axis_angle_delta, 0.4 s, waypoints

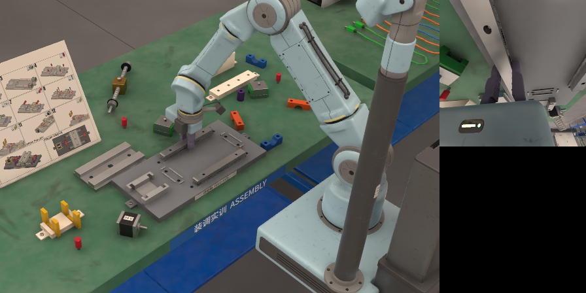R 504 137 34, 0 0 -100, -100 0 0, 20. Base. Camera -554 1141 1217, 53 -56 -63, -70 -71 4

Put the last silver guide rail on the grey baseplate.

position: 0.0 0.0 -0.3; rotation: 0.01 -1.00 0.09 0.1; gripper: 0.0
base: 0.0 0.0 0.0
